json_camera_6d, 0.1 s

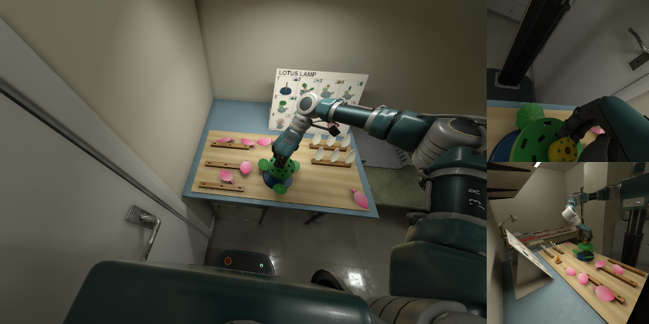R 158 -2 638, 1 52 86, -67 64 -38, 23, tips 14 28 124, 24 66 125, 6 66 125, -10 40 62, -21 40 56. Base. Head 7 58. Camera 684, 0 -53 -85
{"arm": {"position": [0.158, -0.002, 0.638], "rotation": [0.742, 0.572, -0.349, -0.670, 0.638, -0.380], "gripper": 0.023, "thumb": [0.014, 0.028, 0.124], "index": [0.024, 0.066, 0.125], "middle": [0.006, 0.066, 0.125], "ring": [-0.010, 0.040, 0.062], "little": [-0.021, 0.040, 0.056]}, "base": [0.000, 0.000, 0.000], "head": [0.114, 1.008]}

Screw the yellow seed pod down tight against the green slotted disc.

{"arm": {"position": [0.158, 0.000, 0.638], "rotation": [0.325, 0.811, -0.487, -0.946, 0.281, -0.163], "gripper": 0.008, "thumb": [0.019, 0.057, 0.113], "index": [0.022, 0.053, 0.121], "middle": [0.006, 0.052, 0.120], "ring": [-0.010, 0.041, 0.060], "little": [-0.021, 0.040, 0.054]}, "base": [0.000, 0.000, 0.000], "head": [0.114, 1.008]}
